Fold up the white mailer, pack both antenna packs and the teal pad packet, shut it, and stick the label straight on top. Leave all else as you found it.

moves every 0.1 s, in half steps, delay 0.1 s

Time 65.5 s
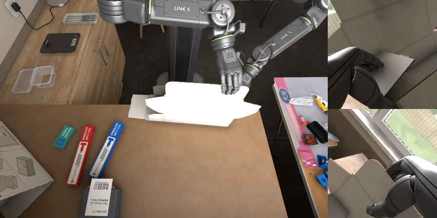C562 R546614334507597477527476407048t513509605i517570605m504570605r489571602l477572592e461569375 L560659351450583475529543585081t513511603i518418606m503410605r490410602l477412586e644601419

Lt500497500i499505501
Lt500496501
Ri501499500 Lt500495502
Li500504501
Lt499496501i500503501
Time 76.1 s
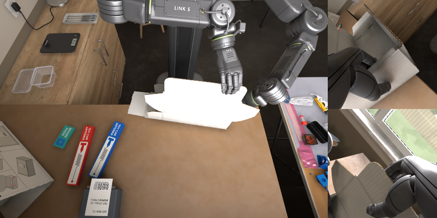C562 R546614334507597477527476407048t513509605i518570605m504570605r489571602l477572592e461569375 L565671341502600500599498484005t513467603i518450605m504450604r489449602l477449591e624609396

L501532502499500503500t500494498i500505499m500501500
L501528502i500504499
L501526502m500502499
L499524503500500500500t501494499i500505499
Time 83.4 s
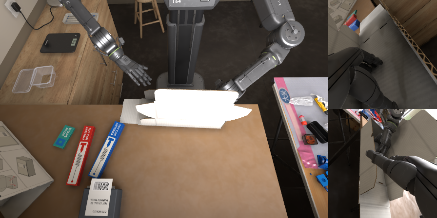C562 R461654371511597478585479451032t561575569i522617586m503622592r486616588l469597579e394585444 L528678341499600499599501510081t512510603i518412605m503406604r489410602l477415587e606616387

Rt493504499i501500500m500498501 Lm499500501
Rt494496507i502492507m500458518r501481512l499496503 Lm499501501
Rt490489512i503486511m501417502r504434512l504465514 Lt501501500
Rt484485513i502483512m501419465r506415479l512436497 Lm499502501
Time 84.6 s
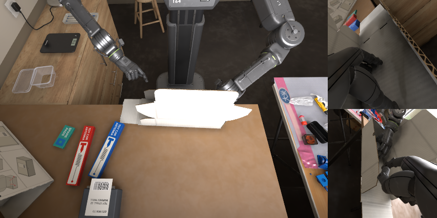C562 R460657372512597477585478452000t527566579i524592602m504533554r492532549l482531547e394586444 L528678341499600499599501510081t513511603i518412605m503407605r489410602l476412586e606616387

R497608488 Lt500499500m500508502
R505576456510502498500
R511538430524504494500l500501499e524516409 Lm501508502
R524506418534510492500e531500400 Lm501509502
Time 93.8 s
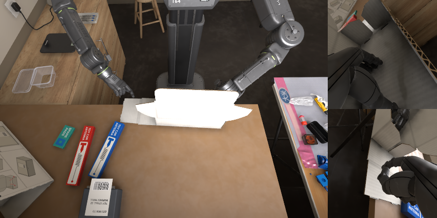C562 R443670361496598483590497456000t527566580i524593601m504533554r492532549l481532545e396587433 L527678341499600499599501510081t513510603i518412605m503410605r489410602l476412586e606616387

hold
R501500502498498501500
R492512512492494506500
R480528528481486511500
R471542539474482516500 Lm500515503
R467550540470478517500
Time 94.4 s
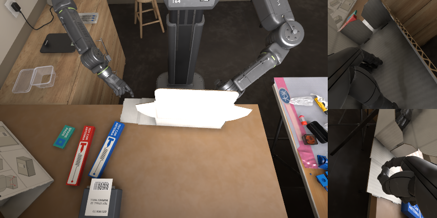C562 R441672363494597479591497459000t527566580i524593601m504533554r492532549l481532545e396587435 L527678341499600499599501510081t513510603i518412605m503410605r489410602l476412586e606616387

R471558523470478515500
R477564503469478513500
R482552479476484510500
R490530463485490506500
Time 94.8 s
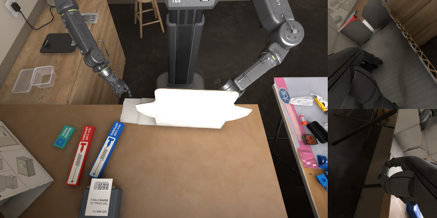C562 R436681367490591461596499472000t527566580i524593601m504533554r492532549l481532545e395590438 L527678341499600499599501510081t513510603i518412605m503410605r489410602l476412586e606616387

R494492466492496501500
R499456477496498495500
R506422489504500485500
R519398488512504473500i500499501
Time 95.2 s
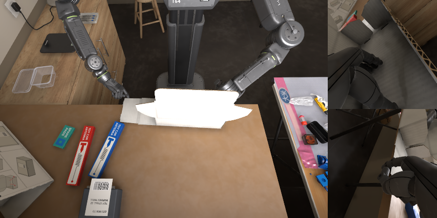C562 R434682361490588454597499476000t527566580i525593601m504533554r492532549l481532545e396593436 L527678340499600499599502510081t513510603i518412605m504410605r489410602l476412586e606616387

R536392487521506467500i499499501
R551394482526508465500i498499501
R570406481531508467500
R586416476532508469500i497501500
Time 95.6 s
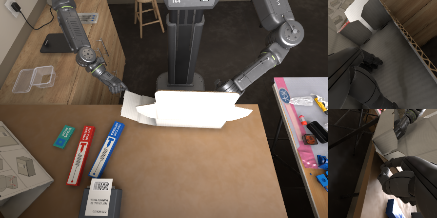C562 R439666360504593463595485473000t527566580i526591602m504533554r492532549l481532545e395588439 L527678341499600499599501510081t513510603i518412605m503411605r489410602l476412586e606616387

R603434475534508472500
R613448473534510477500i499501499
R620466475531510482500 Lm501514502
R620480475529508487500e528498414
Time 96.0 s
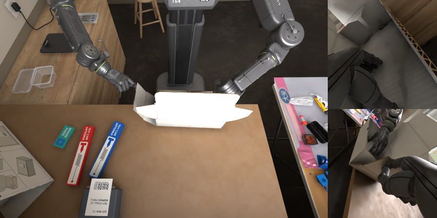C562 R455654356519596481590475464000t527566580i523591603m504533554r492532549l481532545e396588432 L527678340499600499599501510081t513510603i518412605m503411605r489410602l476412586e606616387

R609494470520496496500i501503499
R592504467511482506500 Lm501513502
R569512464502468510500
R550516463496462511500i501502499
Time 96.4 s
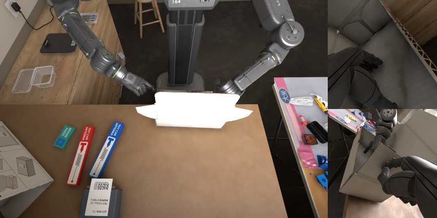C562 R473652351522597494590477462000t527566580i523591602m504533554r492532549l481532545e402589417 L527678340499600499599501510081t513510603i518412605m503411605r489410602l476412586e606616387

R529514472494470507500i501504498
R515508485495482504500
R507504495
Ri499502499 Lm501512502
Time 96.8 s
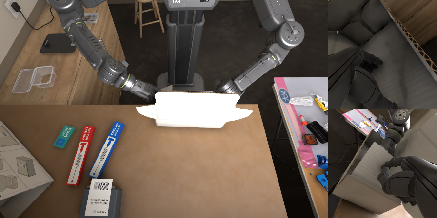C562 R479654346519598496596481479000t527566580i525592602m504533554r492532549l481532545e408591407 L527678340499600499599501510081t513510603i518412605m503411605r489410602l476412586e606616387

R503500501500500500500i499502500
Ri499501500 Lm501511503
Ri500502500
hold
Ri501500500 Lm501511502
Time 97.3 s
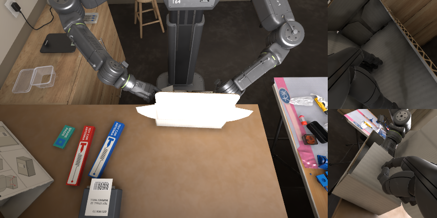C562 R479654346519598496596481480000t527566580i524592602m504533554r492532549l481532545e408591407 L528678340499600499599501511081t513510603i518412605m503411606r489410602l476412586e606616387

Rt500497503i500499500m500500501
Rt499483516i498499501m500500515r500498505l501499502
Rt493454526i496498502m500514539r500502530l501496515 Lm501510502
Rt490441522i495496502m499537547r498525550l499509538
Rt488445509i495497501m499554534r497554545l494540542
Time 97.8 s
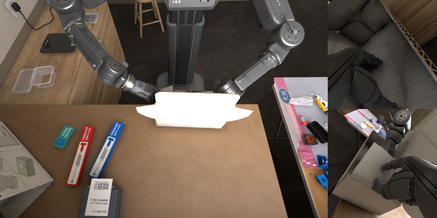C562 R479654346519598496596480480014t524538602i522592603m504537582r492529568l483528555e408591407 L528678340499600499599502511081t513510603i518412605m503411606r489410602l476412586e606616387

Rt491463498m499543513r497552523l494558523
Rt494480496i497499501m500523501r500532504l497543504 Lm501510502
Rm500508499r501514498l499521495
Rm500503500r501508498l500508496
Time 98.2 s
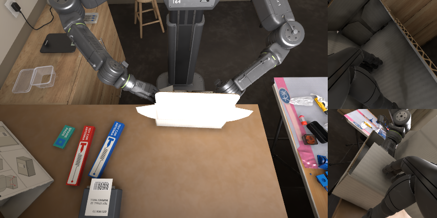C562 R479654346519598496596480480081t513491604i518590604m503587605r489584604l476582589e408591407 L528678340499600499599501511081t513510603i518412605m503411605r489410602l476412586e606616387

Rm500504500r500505499 Lm501509502
hold
hold
Ri501502499m499505499
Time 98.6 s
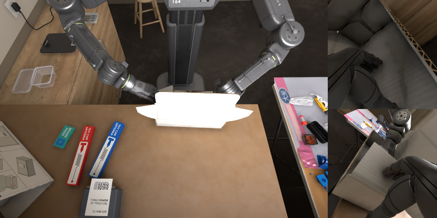C562 R479654346519598496596480480081t513489603i517587605m504587606r489590602l477585587e408591407 L528678340499600499599501511081t513510603i518412605m503411605r489410602l476412586e606616387

hold
Rm499505499 Lm501508502
Ri500503499m500505499
hold
Rm500505500
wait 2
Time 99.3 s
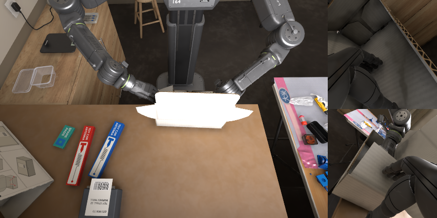C562 R479654346519598496596481480081t512489603i518588605m503590605r489590602l477586587e408591407 L528678340499600499599501511081t513510603i518412605m503411605r489410602l476412586e606616387

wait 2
Rm500503499 Lm501507501
hold
Lm501507502
Rm500502499
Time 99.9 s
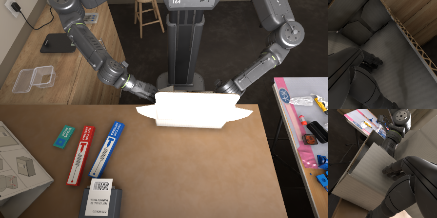C562 R479654346519598496596481480081t512489603i518588604m503591605r489590602l477586587e408591407 L528678340499600499599501511081t513510603i518412605m503410604r489410602l476412586e606616387

hold
hold
Rm500502500
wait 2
Lm501508503
R506502499500498500500t500503501i500498501m500498501r500497500l499500500
R518504497499488494500t500507502i500497501
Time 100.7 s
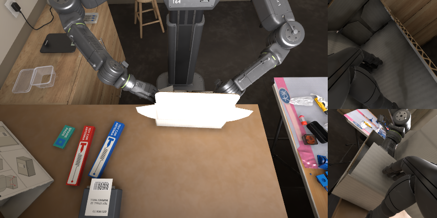C562 R479654346519598496596481480081t512489603i518588604m503590605r489590602l477586587e408591407 L528678340499600499599501511081t513510603i518412605m503410605r489410602l476412586e606616387

R532506493498478486500t500515503i500492502m500495501r500495500l500499501
R538514492497480484500t501529503i500485503m501491500
R537522495496488486500t501530501i500484502m501491500r500496500l500498501
R532528497498496496500t501526498i500485500m501492499
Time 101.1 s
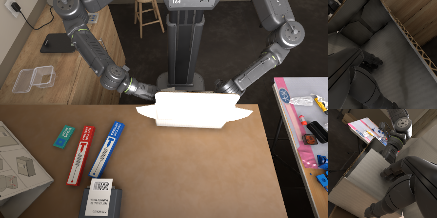C562 R484655345526596497596473489055t513511607i518577607m503580606r489585602l477584588e411595404 L528678340499600499599501511081t513510603i518412605m504410605r489410602l476412586e606616387

R526530500500500504500t501510498i500492499m500496500
R520532500501500513500t499485498i500500498m500494500r500488500l501489503
R516542502502500519500i500498497m500492500r500485500l501487503e523492473 Lm501508502
R513554501503500527500t500476498i501505497m500499499r500493500l500495502
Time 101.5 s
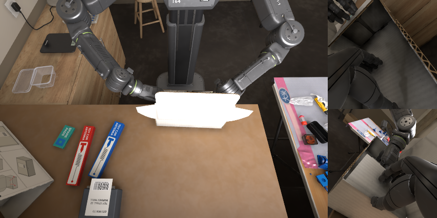C562 R488658345524597497596476490035t512523604i517568606m504573606r490576603l477576591e413597402 L528678341499600499599501511081t513510603i518412605m502411606r489410602l476412586e606616387

R511564500505498533500i501502499m500498500r500497500l500498501
R506574499506498534500t501470500i500507500m500505500r500505500l500502500 Lm503507501
R505552496505500531500t501490501i500502501m500502500r500502500l500501500
R502526499501500523500t500501501i500503501m499504500r500504500
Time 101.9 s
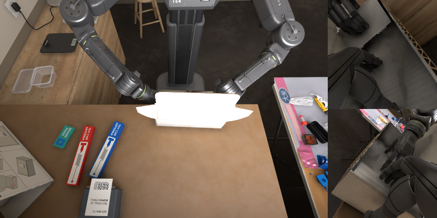C562 R489668345506600500599494490064t512497602i518573604m504574605r489573603l477573592e418594396 L528678340498600499599502511081t513510603i518412605m505410605r489410602l476412586e606616387

R503510503t500508502i500499501m500501500r500499500
R505504502499500507500t500508501m500500501 Lt500501500
R506502499500500504500t500506500i500499500r500496500l500497500
R508500499500498504500t500505500
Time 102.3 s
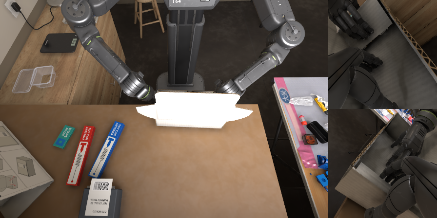C562 R489670345498600500599502490058t513504604i518574605m503575605r489573602l477574592e421592393 L528678340499600499599501511081t513511603i518412605m504410605r489410602l476412586e606616387

R508498499501496506500t500504500i500498500r500496500l500497500 Lm500509503
R506500499501496506500t500506500i500496500m500498499r500499500
R502500499501496506500t500507500i500494500m500496499r500499500l500498500
R497502499501498506500t500507500i500494500m500496500r500499500l500497500
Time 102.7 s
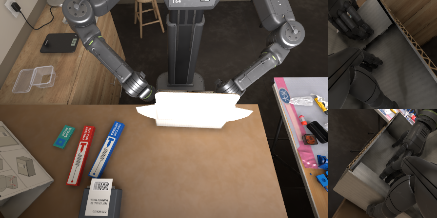C562 R490670344495600500600505492051t513509604i518572605m503574605r490570602l477571592e423592391 L528678340499600499599501511081t513511603i518412605m503410605r489410602l476412586e606616387

R494500501501498506500t500507500i500494500m500496500l500497500
R494500501501496506500t500508500i500493500m500496500l500497500
R494500501501496506500t500509499i499492499m500495499r500499500l500497500
R493500499t500509498i499491499m500495499r500498500l500497500
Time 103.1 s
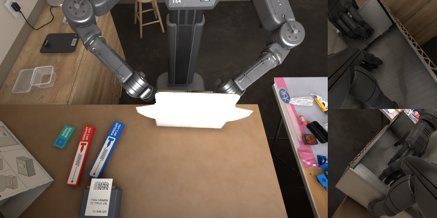C562 R489670344491600501599509494043t513514605i518568605m503570605r490569602l477567592e424591390 L528678340499600499599501511081t513511603i518412605m503410605r489410602l476412586e606616387

R493500499500496504500t500511498i500491499m500495500l500497500
R493500499t500511498i500491499m500495500r500498500l500497500
R494500501500496500500t499511498i500491499m500496500r500498499l500497500
R494500501t499512498i500490499m500495500r500498499l500497500
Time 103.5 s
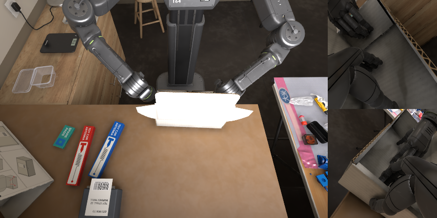C562 R488670344489599500599511496031t514520604i518563605m503564605r490567602l477563592e424591390 L528678340499600499599501511081t513511603i518412605m503410605r489410602l476412586e606616387

R494502501500496500500t499513497i500490498m500495499r500498500l500496500
R494502501500496500500t499514496i500490498m500495499r500498500l500496500
R494502501t499515496i500490498m500496499r500498500l500496500
R492500501501498497500t500514496i500490498m500496500r500498500
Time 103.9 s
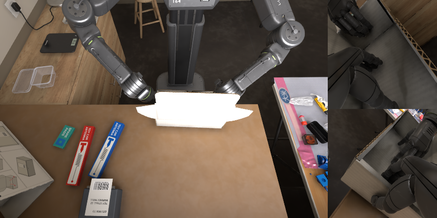C562 R486670344490599500599510498020t514525603i518558605m503559604r490565602l477558592e423591391 L528678340499600499599501511081t513511603i518412605m503410605r489410602l476412586e606616387

R491500499500496496500t500515495i499488497r500498500l500498500
R489502500500496496500t500516495i499486497m500494499r500497500l500498500
R489502500500496496500t499516494i499484496m500493498
R492500501501496491500t499516494i500483495m500492497r500497500
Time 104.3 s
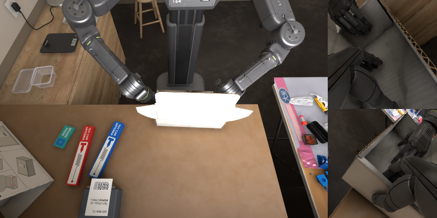C562 R486670344492600500600508500018t514528603i518559605m503559605r490562602l476556592e422592392 L528678340499600499599502511081t513511603i518412605m503410605r489410602l476412586e606616387

R493498499501496487500t499516493i500482494r500497500e494514507
R495498498501498482500t500517493i500481494m501491497r500497500
R497496499500498480500t500518492i499481494r500497500 Lm501511502
R497496499499498478500
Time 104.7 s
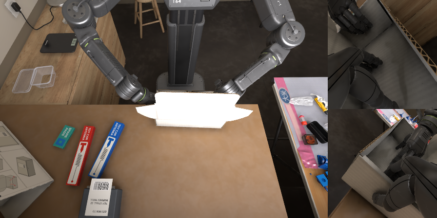C562 R485670344500600501600500501017t514529603i518559605m504558605r490558602l476555592e421594393 L528678340498600499599502510081t513511603i518412605m504409605r489410602l476412586e606616387

R496496500499498478500t499521491i499479493m500490497r500497499l500498500
R496496500499500478500t500522491m500490497r500497499 Lm500510502
R497496499500500480500t500523490i499480493l500498500
R500494500t500523489i498480493m500491497r500498500l501497500 Lm500510502
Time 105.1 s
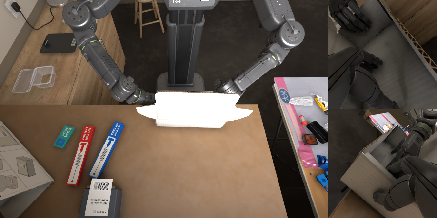C562 R484670344513599500599487502009t514532602i519553605m504553604r490555601l476553592e419598396 L528678340499600499599501511081t513511603i518412605m503410605r489410602l476412586e606616387

R502496499499500492500t500523488i498483493r500498500l501497500
Rt501524487i498482492m500494498r500498500l500497500
R503496501t501526486i498481492m500493498r500498500l500497500 Lm501508502
Rr500498500l500497499
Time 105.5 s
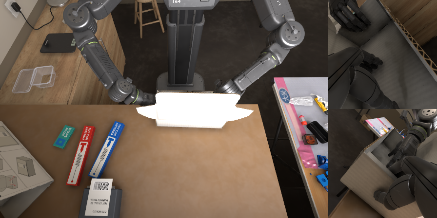C562 R484670344517598500598483502004t513533602i519550605m503550604r490552601l477550592e418600398 L528678340499600499599501511081t513511603i518412605m503411605r489410602l476412586e606616387

Rt502527485i498481491m501492497r500498500l501497499
R503502501502500504500t500522490i498485494m501494498
R504510500500500511500t499517493i498488495m500496498 Lm501507502
R504518500500500515500t499514495i498489496m500497499l501499500
R504526500500500520500t498511496i498491497e517488479 Lm502507502
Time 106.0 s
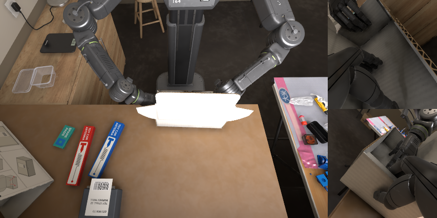C562 R485670344514599500599486502004t513533603i519549605m504549604r490550601l477549592e419600397 L528678340499600499599501511081t513511603i518412605m503411605r489410602l476412586e606616387

R504534500500500520500t498509497m500498499r500501501e522490475 Lm502507502
R504538500501500522500t498508497e523494477 Lm503507503
R504534500501500517500t500508498i500493498m500499500l499499500e521498482
R503530501t500508498r500499500
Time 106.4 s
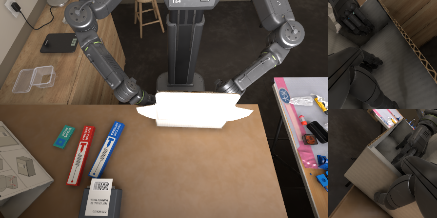C562 R485674344503600500600497502005t511531603i517549605m504549604r490551602l478549592e421598394 L528678340499600499599501511081t513511603i518412605m503410605r489410602l476412586e606616387

R501528502t500508498i500495498
R501526502t501508497l500499500
R501522502
hold
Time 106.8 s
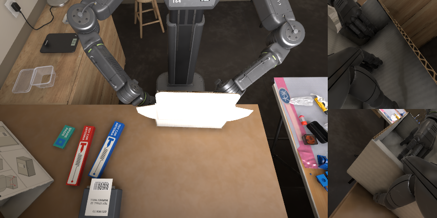C562 R485677344501600500600499502006t511531604i518548605m504549604r490550602l477548592e423598393 L528678340499600499599501511081t513511603i518412605m503410606r489410602l476412586e606616387

hold
Rt502510497
Lm502508501
hold
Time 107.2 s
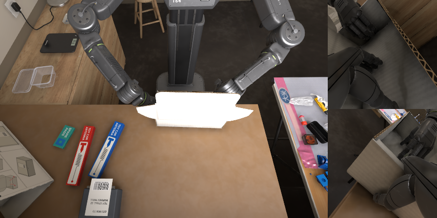C562 R485677344500600499600500502006t512530603i518548604m504549604r490550602l477547592e423599393 L528678340499600499599501511081t513511603i518412605m503410606r489410602l476412586e606616387

hold
L502480504502494495500t500497501i500501500m501507501r500502500l500502501
L501446502503486497500t500492502i500504501m501504501r500505500l500504502
L498418501502478499500t500478504i499511503m500506501
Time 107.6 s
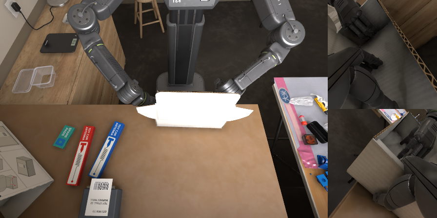C562 R485677344500600499600500502006t512530603i518548604m504549604r490550602l477547592e423599393 L528677341500600500599500513081t513510604i518414605m504415606r490412602l477414587e606615387

L497406503503472503500t500473503i499513502m500506500r500506500l500503502
L495408509505466507500t500502499i500495498m499500499r500502500l500498499
L496412511508460509500t500509497i501493497m500503499r500505500l500501500
L495416513509458511500t500511497i501491497l500504502
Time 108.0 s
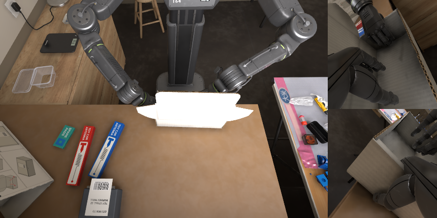C562 R485677344500600499600500502006t512530603i518548604m504549604r490550602l477547592e423599393 L527662342498600501595502530060t513494606i517424608m503418606r490417602l476416588e612609387

L495418513510456513500t500501499i500498498m500505500r500505500l500505502e528468505
L495418513510456513500t500498500i500501499m500501500r500502500l500502501
L495414509508454514500t500487501i500499500m500503500r500502500l500502501
L493412505508454514500t500498500i500497499r500502500l500504501
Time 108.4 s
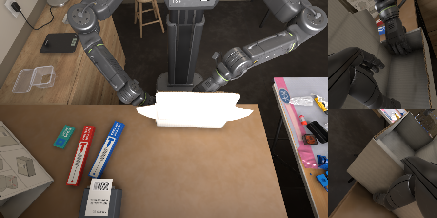C562 R485677344500600499600500502006t512530603i518548604m504549604r490550602l477547592e423599393 L526647344490599505584506554064t513498605i517422606m504422605r490422602l477421590e617604388

L492412501506454513500t500497500i500503499m500505500r500505500
L490410498506454513500t500500499i500506499m500505500r500505500l500504501
L489408494504454514500t500497499m500505500r500505500l500504500
L488406492504454514500t500497500i500506499m500505500r500505500
